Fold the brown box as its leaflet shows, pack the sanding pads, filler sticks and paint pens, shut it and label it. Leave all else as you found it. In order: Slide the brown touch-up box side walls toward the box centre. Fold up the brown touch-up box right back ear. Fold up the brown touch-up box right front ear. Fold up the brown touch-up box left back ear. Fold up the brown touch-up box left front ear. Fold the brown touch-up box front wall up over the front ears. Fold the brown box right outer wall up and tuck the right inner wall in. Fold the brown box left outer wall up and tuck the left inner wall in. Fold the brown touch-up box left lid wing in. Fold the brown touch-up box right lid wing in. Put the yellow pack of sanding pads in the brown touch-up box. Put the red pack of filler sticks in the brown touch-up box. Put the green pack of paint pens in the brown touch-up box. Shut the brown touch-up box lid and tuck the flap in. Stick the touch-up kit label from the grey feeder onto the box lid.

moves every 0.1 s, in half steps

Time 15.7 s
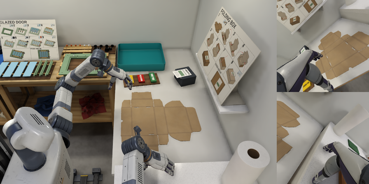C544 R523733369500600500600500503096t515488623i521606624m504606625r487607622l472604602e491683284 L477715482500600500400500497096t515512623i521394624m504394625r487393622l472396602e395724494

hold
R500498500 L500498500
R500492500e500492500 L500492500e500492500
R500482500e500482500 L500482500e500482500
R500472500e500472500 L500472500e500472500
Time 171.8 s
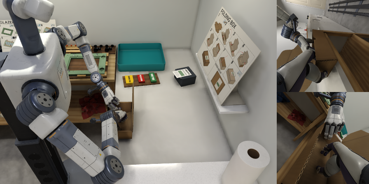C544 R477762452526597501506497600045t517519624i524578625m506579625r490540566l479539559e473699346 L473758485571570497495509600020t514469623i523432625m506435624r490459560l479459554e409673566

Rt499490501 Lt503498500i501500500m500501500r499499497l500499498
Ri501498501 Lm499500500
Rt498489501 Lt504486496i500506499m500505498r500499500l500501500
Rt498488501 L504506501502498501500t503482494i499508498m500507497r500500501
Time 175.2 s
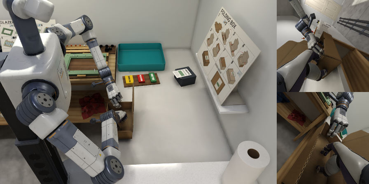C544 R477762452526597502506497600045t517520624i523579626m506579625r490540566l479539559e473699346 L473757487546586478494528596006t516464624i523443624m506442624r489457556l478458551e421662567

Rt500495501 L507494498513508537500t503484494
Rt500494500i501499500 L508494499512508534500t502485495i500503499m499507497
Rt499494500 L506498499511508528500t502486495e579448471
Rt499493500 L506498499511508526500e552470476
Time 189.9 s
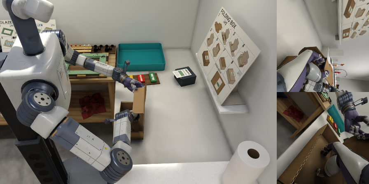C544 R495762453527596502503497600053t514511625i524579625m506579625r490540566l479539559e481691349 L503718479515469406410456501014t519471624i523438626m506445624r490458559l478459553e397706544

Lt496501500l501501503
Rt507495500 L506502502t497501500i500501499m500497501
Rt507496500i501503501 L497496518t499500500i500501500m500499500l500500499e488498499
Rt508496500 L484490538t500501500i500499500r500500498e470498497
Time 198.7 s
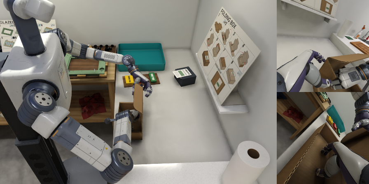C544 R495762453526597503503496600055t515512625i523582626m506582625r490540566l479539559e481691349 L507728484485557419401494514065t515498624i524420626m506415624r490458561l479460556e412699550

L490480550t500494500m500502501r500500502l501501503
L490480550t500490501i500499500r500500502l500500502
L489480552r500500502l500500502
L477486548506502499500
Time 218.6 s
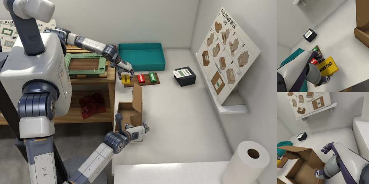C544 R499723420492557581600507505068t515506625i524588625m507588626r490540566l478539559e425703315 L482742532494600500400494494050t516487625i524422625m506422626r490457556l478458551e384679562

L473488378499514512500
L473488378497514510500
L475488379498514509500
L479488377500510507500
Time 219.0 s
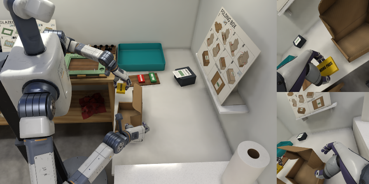C544 R499722420492557581600507505068t515506625i524588625m507588626r490540566l478539559e426703315 L476739507487599501401487503050t516487625i524422625m506422626r490457556l478458551e389690557

L487490376500504507500
L494492374
L498494374499502504500
L506494380499502502500
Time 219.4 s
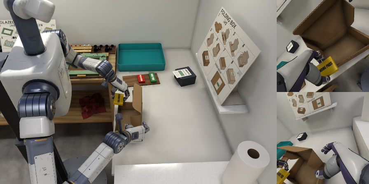C544 R499723420492557581600507505068t515506625i524588625m507588626r490540566l478539559e426703315 L475738481484599501401484505050t516487625i524422625m506422626r490457556l478458551e401708541

L522498387500500497500
L545504399498500489500
L573508415497500480500
L570508442499500482500
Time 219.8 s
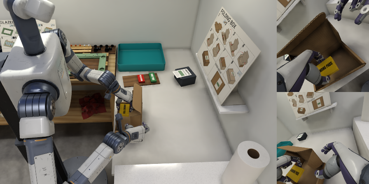C544 R499722420492557581600507505068t515506625i524588625m507588626r490540566l478539559e426703315 L486739461493600500400493505050t516487625i524422625m506422626r490457556l478458551e413719523

L537506473
L509502494499500494500
L499500502500500497500
hold
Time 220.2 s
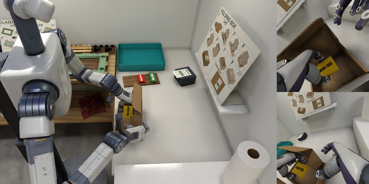C544 R499722420492557581600507505068t515506625i524588625m507588626r490540566l478539559e425703315 L489739459497600500400497505050t516487625i524422625m506422626r490457556l478458551e416720519

L500522500500500497500
L500556500499500494500
L496582502499500494500e460500513
L496590502e466500509
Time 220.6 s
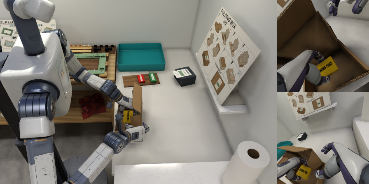C544 R499723420492557581600507505068t515506625i524588625m507588626r490540566l478539559e425703315 L489751459500600500400500505050t516487625i524422625m506422626r490457556l478458551e411720521

L499574502e476502502
L500546500e487502498
L501524498e494500498
L500516500e496500499
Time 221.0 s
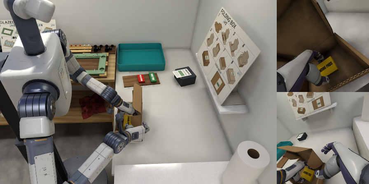C544 R499722420492557581600507505068t515506625i524588625m507588626r490540566l478539559e425703315 L489760459500600500400500505050t516487625i524422625m506422626r490457556l478458551e407720521

L500512500e498500499
hold
L500500500
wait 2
L500500500t500494499i499503500m500503499
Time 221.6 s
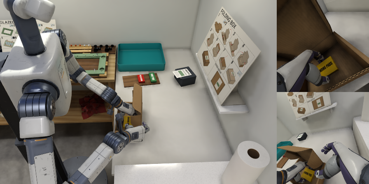C544 R499723420492557581600507505068t515506625i524588625m507588626r490540566l478539559e425703315 L489762459500600500400500505050t516487625i524422625m506422626r490457556l478458551e407720521

Lt500499500i500501500m500501500
Lt500502500i500498500m500498500
Lt500504500i500496500m500496500
Lt500505500i500493500m500492500r500501502l500501501
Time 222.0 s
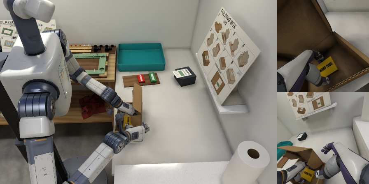C544 R499723420492557581600507505068t515506625i524588625m507588626r490540566l478539559e425703315 L489762459500600500400500505055t515490625i524420625m506420626r490457556l478458551e407720521

Lm500494500r500504504l500502504
Lt500501500i500497500m500497500r500501505l500501503
Lr500501503l501501505
Lr500499504
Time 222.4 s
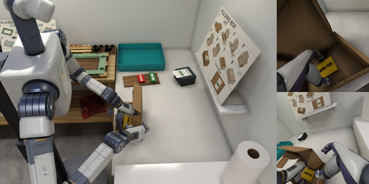C544 R499723420492557581600507505068t515506625i524588625m507588626r490540566l478539559e425703315 L489762459500600500400500505063t515493625i524414625m506414626r490459561l478460555e407720521

Ll501501504
L500486500r500500503l500500502
L500464500r500500502l500500502
L500430500502500501500
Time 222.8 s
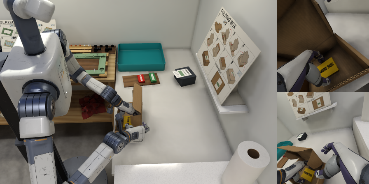C544 R499722420492557581600507505068t515506625i524588625m507588626r490540566l478539559e425703315 L489758459500600499400500505063t515492625i524414625m506414626r490459564l478461559e407720521

L500396500501500506500r500501501
L483396513502500511500r500501501
L450428538501500518500e510486530
L432462569502500521500
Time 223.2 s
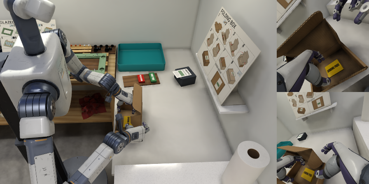C544 R499723419492557582600507505068t515506625i524588625m507588626r490540566l478539559e425703315 L484740462493600500400493504063t515492625i524414625m506414626r490460566l478461560e412719523

L435484591500500520500
L458498611500500513500
L483506624
L498508630501500498500
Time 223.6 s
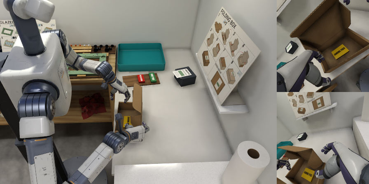C544 R499722420492557582600507505068t515506625i524588625m507588626r490540566l478539559e426703315 L474738484484599501401484504063t515492625i524414625m506414626r490460566l479461560e401708541

L503508634501500496500
L519508629499498494500
L543508621500492493500
L563510614500488493500
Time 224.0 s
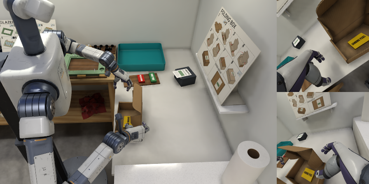C544 R499722420492557581600507505068t515506625i524588625m507588626r490540566l478539559e426703315 L479740511488599500401488502063t515492625i524414625m506414626r490460566l479461560e391691556

L568512613500488493500
L570510614502488491500
L567510612502488491500
L566510613502488491500
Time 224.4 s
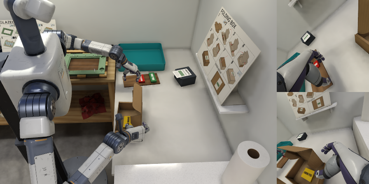C544 R499723420492557581600507505068t515506625i524588625m507588626r490540566l478539559e426703315 L494742534493600500400493494063t515492625i524414625m506414626r490460566l479461560e394687559

L568512613502488491500
L561520602502488491500
L553538586502490491500
L536540559502494494500
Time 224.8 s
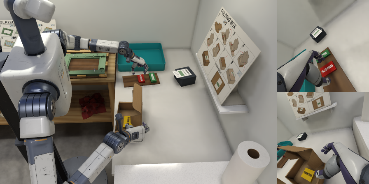C544 R499723420492557581600507505068t515506625i524588625m507588626r490540566l478539559e426703315 L507746556499600499401499486063t515492625i524414625m506414626r490460566l479461560e401689558

L515524526
hold
hold
hold
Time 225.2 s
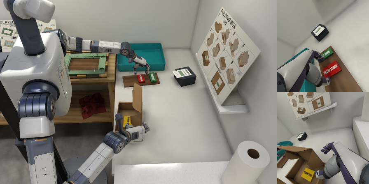C544 R499722420492557582600507505068t515506625i524588625m507588626r490540566l478539559e426703315 L509749560500600500401500485063t515492625i524414625m506414626r490460566l479461560e403691557

hold
R500500500
L501502498
hold
hold
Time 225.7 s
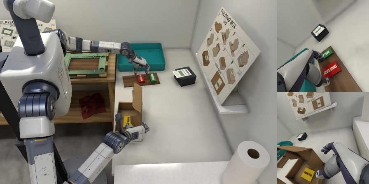C544 R499722420492557581600507505068t515506625i524588625m507588626r490540566l478539559e425703315 L509749559500600500401500485063t515492625i524414625m506414626r490460566l479461560e403691557

hold
L501516496
L500532493500502500500
L499540492
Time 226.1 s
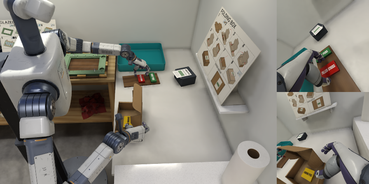C544 R499722420492557581600507505068t515506625i524588625m507588626r490540566l478539559e425703315 L509753559500600500401500485063t515492625i524414625m506414626r490460566l479461560e403693556

L500538497
L500534500
L500530500
L500520500
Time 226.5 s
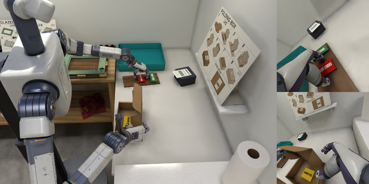C544 R499722420492557581600507505068t515506625i524588625m507588626r490540566l478539559e425703315 L509760558500600500401500486063t515492625i524414625m506414626r490460566l479461560e404696553

hold
L500500500
hold
Lt500495500i500506500m500506500
Lt500489500i500512500m500512500
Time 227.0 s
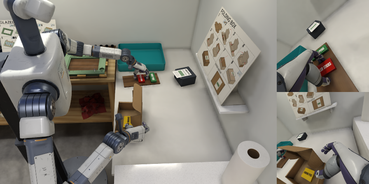C544 R499722420492557581600507505068t515506625i524588625m507588626r490540566l478539559e425703315 L509761558500600500401500486057t515490625i524418625m506418626r490460566l479461560e404696553

Lt500489500i500512500m500512500
Lt500490500i500510500
Lt500496500m500506500
Lt500498499i500501499m500502499
Lt500493498i499502499m500503498r500500498l500500498
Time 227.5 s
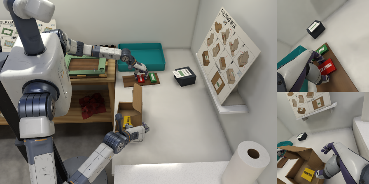C544 R499722420492557581600507505068t515506625i524588625m507588626r490540566l478539559e425703315 L509761558500600500401500486042t515484625i524427626m506427626r490460566l479461560e404696553

Lt501488498i499504499m500504498r500500497l501500497
Lr500500497
Lt501489499i500506500m500506499r500500497l501499497
Li500507499m500507499r500500497
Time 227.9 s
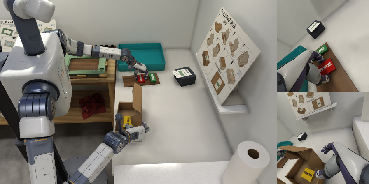C544 R499722420492557581600507505068t515506625i524588625m507588626r490540566l478539559e425703315 L509761558500600500401500486040t515482624i524426625m506426625r490460562l479460556e404696553

Lr500500497l500500498
L500498500i499506499r500500497l500500498
L500484500
L498466499t501488498m500505498r500499498l500499498
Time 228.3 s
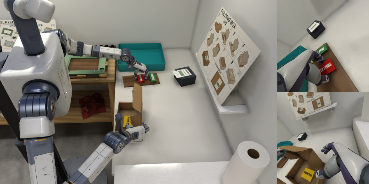C544 R499722420492557581600507505068t515506625i524588625m507588626r490540566l478539559e425703315 L509760558500600500401500486040t515483624i524427625m506427626r490460559l479460554e404696553

L496430495
L489404482499502502500
L466424445499506504500t500488498r499499499l500499498
L443464406500510507500
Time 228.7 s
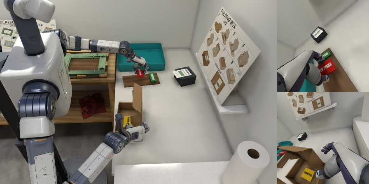C544 R499722420492557582600507505068t515506625i524588625m507588626r490540566l478539559e425703315 L506744553499600500401499487040t515482624i524427626m506427625r490459557l478459552e400689558

L430488383498512509500
L430488383498512509500r500499499
L428490382498512509500
L429490381499512512500
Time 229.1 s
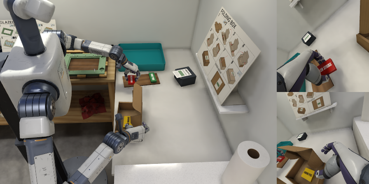C544 R499722420492557582600507505068t515506625i524588625m507588626r490540566l478539559e425703315 L491742529493600500400493496040t515482624i524427626m506427625r490458556l478458551e393688559

L429490381499512512500
L432488383498512509500
L449490378500510507500
L466492371500506507500
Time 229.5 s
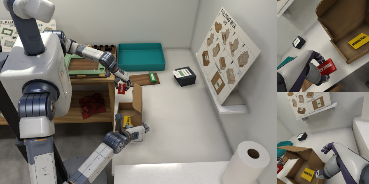C544 R499722420492557581600507505068t515506625i524588625m507588626r490540566l478539559e426703315 L477739504487599501401487504040t515482624i524427626m506427625r490458556l478458551e392694554

L486492368498502506500
L497492366499500504500
L509494367
L525496375500502497500
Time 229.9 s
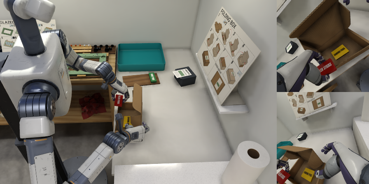C544 R499722420492557581600507505068t515506625i524588625m507588626r490540566l478539559e425703315 L475738477484599501401484504040t515482624i524427626m506427625r490458556l478458551e405713535

L558504394498500486500
L581510418498500476500
L560508452499500482500
L525504483
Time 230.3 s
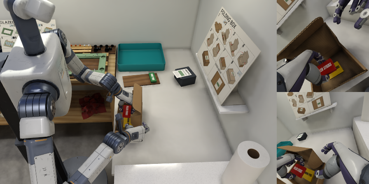C544 R499723420492557581600507505068t515506625i524588625m507588626r490540566l478539559e425703315 L488739458495600500400495505040t515482624i524427626m506427625r490458556l478458551e416720519

hold
hold
hold
hold
